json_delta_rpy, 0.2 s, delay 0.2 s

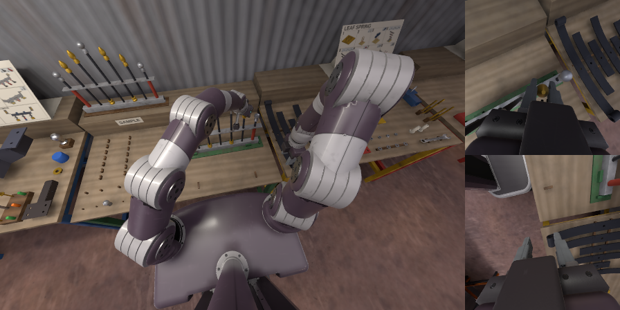R 288 -322 276, -1 0 -100, 100 -2 -1, 46. L 565 -190 299, 46 -32 -83, -60 -80 -2, 24. Base. Camera 4 -14 905, 48 -9 -87, -19 -98 0

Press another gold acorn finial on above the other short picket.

{"right": {"position": {"x": -0.4, "y": 0.1, "z": 0.2}}, "left": {"position": {"x": -0.5, "y": 0.0, "z": -4.6}, "grip": 0.00}}
